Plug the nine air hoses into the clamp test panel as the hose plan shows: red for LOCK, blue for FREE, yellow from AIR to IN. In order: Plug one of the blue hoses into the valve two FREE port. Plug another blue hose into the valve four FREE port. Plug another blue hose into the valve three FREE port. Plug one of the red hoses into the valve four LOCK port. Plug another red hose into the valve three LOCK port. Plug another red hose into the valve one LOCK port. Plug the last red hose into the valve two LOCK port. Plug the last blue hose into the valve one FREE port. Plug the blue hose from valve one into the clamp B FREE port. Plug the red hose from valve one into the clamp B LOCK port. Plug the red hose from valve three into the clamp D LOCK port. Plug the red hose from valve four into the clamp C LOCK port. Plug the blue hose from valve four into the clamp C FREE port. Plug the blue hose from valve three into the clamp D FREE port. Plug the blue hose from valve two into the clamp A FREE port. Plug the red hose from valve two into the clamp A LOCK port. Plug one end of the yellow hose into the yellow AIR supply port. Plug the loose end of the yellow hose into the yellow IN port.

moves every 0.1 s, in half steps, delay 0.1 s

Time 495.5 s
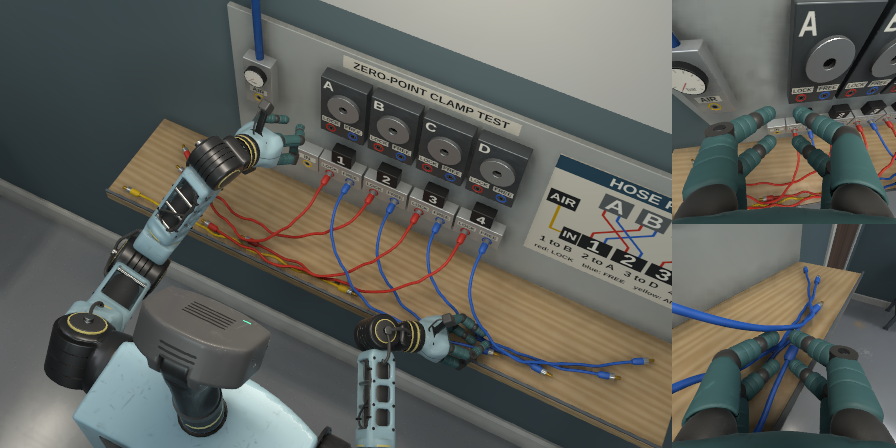C556 R579879433591541511512500401008t519488631i519512631m481513631r481488631e526869352 L487805502549553569582500442017t519517631i519484631m481484631r481517631e420839451

Rt500505500m500496500r500505500
Rt500505500i500495500m500495500r500505500
Rt500505500i500495500r500506500
Rt500505500i500495500m500494500r500506500
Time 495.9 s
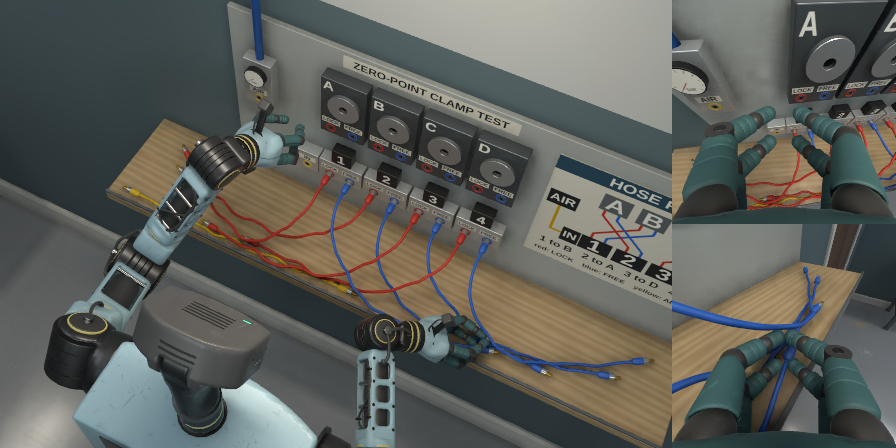C556 R579879434591540511512500401000t519494631i519508631m481512632r481490632e526869352 L487805502549553569582500442017t519517631i519484631m481484631r481517631e420839451

Rt500506499i500494499m500493499r500507499
Rt500505499i500493499m500492499r500508499
Rt500507497i500490496m500489496r500510496
Rt500517491i500475486m500474486r500526486
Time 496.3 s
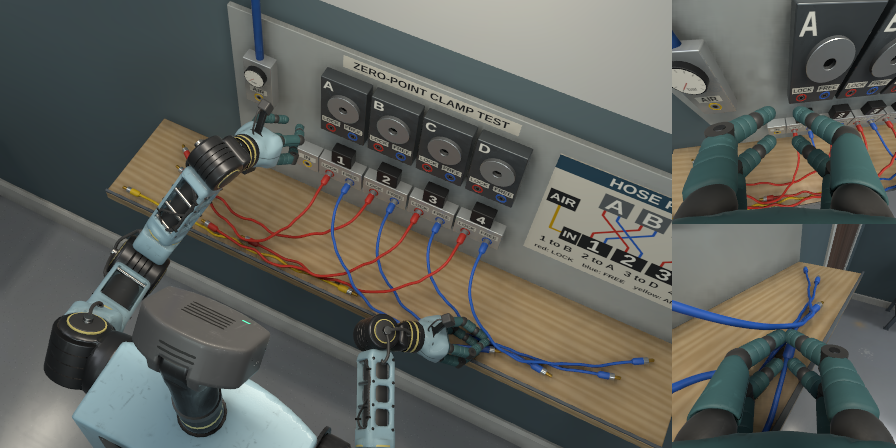C556 R579879434591540511512500401000t519495632i519508633m481511633r481492633e526869352 L487805502549553569582500442017t519517631i519484631m481484631r481517631e420839451

Rt500528481i500461470m500459470r500540469
Rt500534474i500454457m500452457r500547456
Ri500454457
Rt500532475
